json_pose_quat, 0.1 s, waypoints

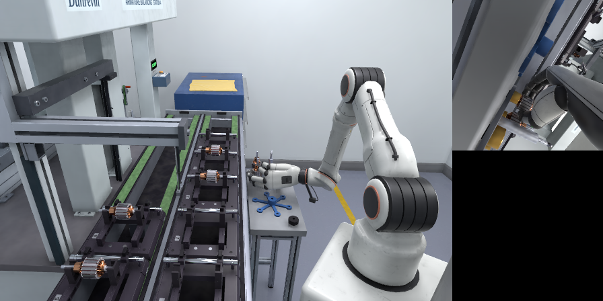R 597 -325 839, 92 -36 -16, 36 93 0, 42, tips 22 34 177, 34 98 178, 9 98 178, -14 61 79, -31 60 72. Base. Camera 50 650 1494, 53 -72 -44, -80 -60 1
{"arm": {"position": [0.597, -0.325, 0.839], "rotation": [0.636, 0.139, 0.750, -0.120], "gripper": 0.042, "thumb": [0.022, 0.034, 0.177], "index": [0.034, 0.098, 0.178], "middle": [0.009, 0.098, 0.178], "ring": [-0.014, 0.061, 0.079], "little": [-0.031, 0.060, 0.072]}, "base": [0.000, 0.000, 0.000]}

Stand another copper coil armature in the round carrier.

{"arm": {"rotation": [0.635, 0.141, 0.750, -0.117], "gripper": 0.047, "thumb": [0.021, 0.032, 0.177], "index": [0.034, 0.101, 0.178], "middle": [0.009, 0.102, 0.178], "ring": [-0.014, 0.062, 0.079], "little": [-0.030, 0.059, 0.073]}}
